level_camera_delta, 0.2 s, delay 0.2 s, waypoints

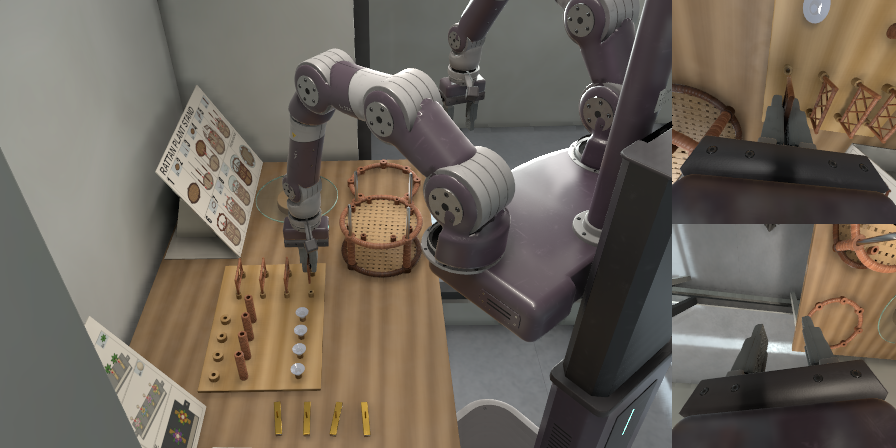R 257 761 1282, 0 100 0, -97 0 -25, 46. L -107 935 1000, -1 100 0, -100 -1 1, 9. Base. Camera 1010, -3 63 77, 100 5 0

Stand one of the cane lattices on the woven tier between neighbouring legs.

R500500500500500500500 L507403506499501499491 B500500500
